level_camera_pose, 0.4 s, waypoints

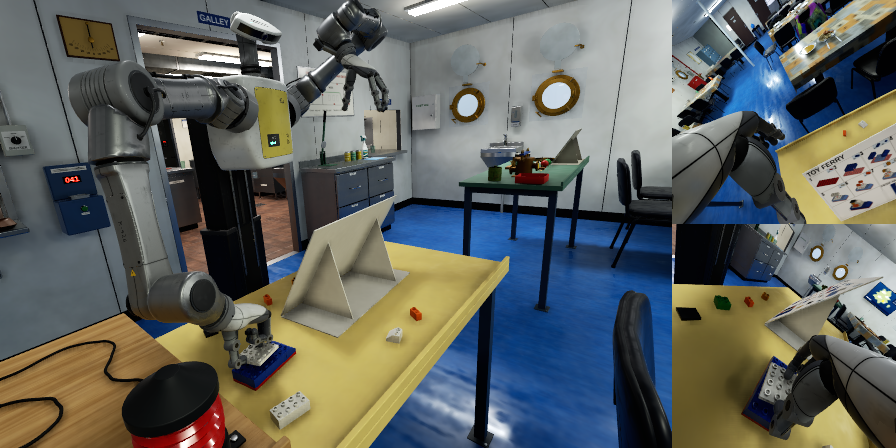R -203 424 587, 3 100 8, 51 -9 85, 20, tips 16 25 122, 18 75 124, 7 48 69, -11 45 62. L 81 -65 1039, -7 99 8, -86 -10 51, 104, tips 9 10 133, 25 -112 135, 6 -113 135, -11 -113 131. Base. Camera 477, -2 27 96, 100 8 0
R449606397503600508551491585020t500500500i500500500m500500500r500500500 L520484510493599508414490551104t500500500i500500500m500500500r500500500 B500500500

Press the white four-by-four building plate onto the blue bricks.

R449607397504600508551492585006t501506499i501496499r500499501
